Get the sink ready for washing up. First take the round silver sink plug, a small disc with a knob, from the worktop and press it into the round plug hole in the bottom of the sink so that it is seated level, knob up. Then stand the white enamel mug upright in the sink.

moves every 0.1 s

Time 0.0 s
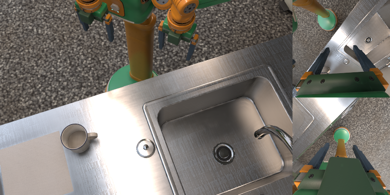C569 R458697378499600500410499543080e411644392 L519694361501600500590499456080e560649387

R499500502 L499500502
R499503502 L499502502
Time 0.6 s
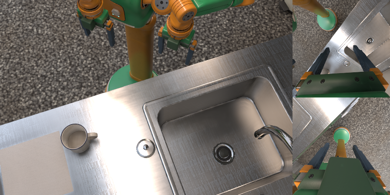C569 R458705378499600500410499543080e410651392 L519702361501600500590499456080e560656386

R500524502e500522499 L499523502e501523499
R500519502e501520500 L500519502e500521500
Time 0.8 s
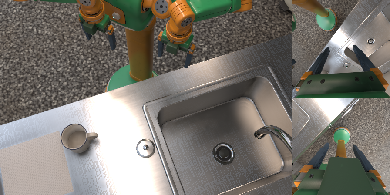C569 R458710378499600500410499544080e410656392 L519707361501600500590499456080e560661386

R499516502e501519501 L500517502e499519501
R499511502e501515501 L499511502e498514501
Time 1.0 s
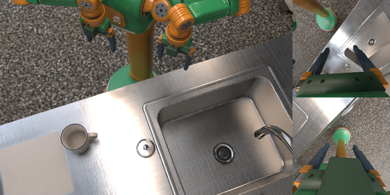C569 R458714378499600500410499543080e410660392 L519711361501600500590499456080e560665386

hold
hold
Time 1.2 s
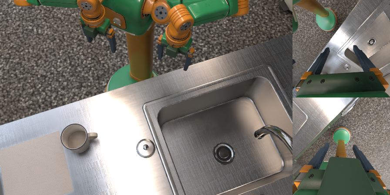C569 R458714378499600500410499544080e411662393 L519711361501600500590499456080e560667387

hold
hold
hold
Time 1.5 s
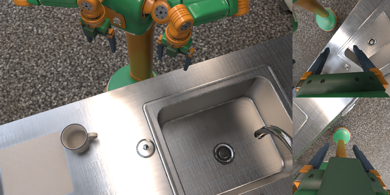C569 R458714378499600500410499544080e411662392 L519711361501600500590499456080e560667386

hold
L499501500499497500500
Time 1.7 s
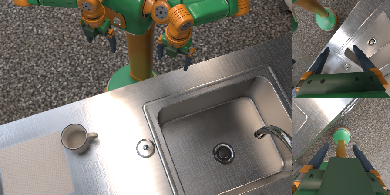C569 R458714378499600500410499543080e411662392 L519711361501600500590499456080e560667386

L499501497499493501500
L499502493498488502500e502506496
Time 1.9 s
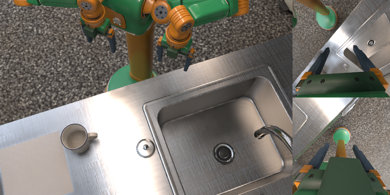C569 R458714378499600500410499543080e411662392 L519711360500600499593500463080e560667387

L498503490497482503500e502509494
L497505486496476504500e502509494
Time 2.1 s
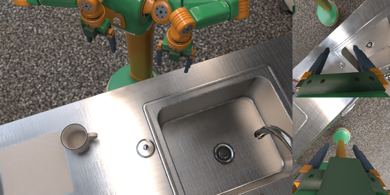C569 R458714378499600500410499544080e411662392 L519712357497600497597502477080e560669385

L496506483496471505500e502510493
L495506481496467506500e501511491
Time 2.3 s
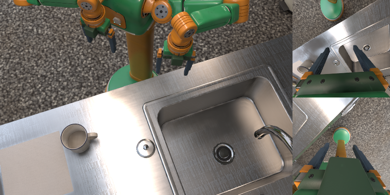C569 R458714378499600500410499543080e411662392 L518714353495600493600505501080e561671384

L495506479497463507500e501513490
L494507476497460508500e501514489
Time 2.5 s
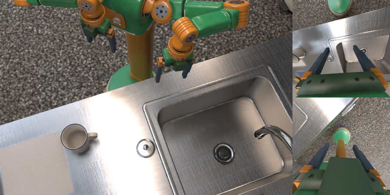C569 R458714378499600500410499543080e411662392 L517715348492599489595511529080e561673382

L493508474497457509500e500514488
L492509473497455511500e499515488
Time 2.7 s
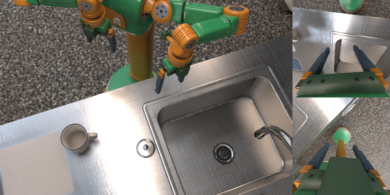C569 R458714378499600500410499544080e411662392 L516718342489598484580518558080e561676379

L491509472497453512500e498514488
L490508472498453513500e497514487
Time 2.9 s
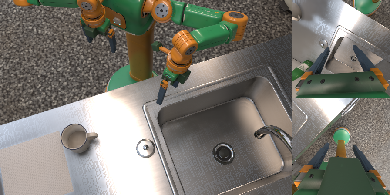C569 R458714378499600500410499543080e411662392 L514720335487597479553525581080e561680376

L489508472499453514500e496515486
L487508472499453516500e495513486
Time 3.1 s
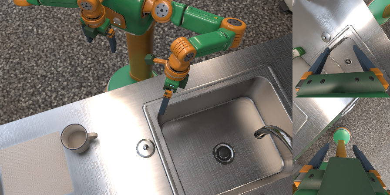C569 R458714378499600500410499544080e411662392 L512722329485595473518529594080e559683372

L486508473499454516500
L486507474499457516500
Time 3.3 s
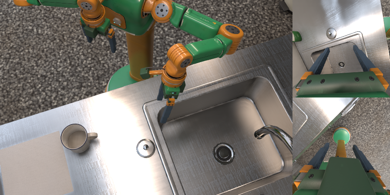C569 R458714378499600500410499544080e411662393 L509724323484593468482529594080e558687369

L486506476499459516500e493510489
Re500498500 L485505478499461517500e493507489
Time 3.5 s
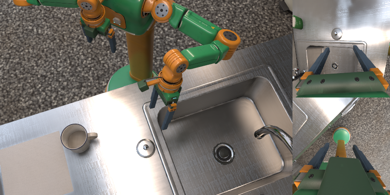C569 R458714378499600500410499543080e411662392 L506725317484591463451526584080e556689366

L485504480499465516500e494506489
L486503482499469516500
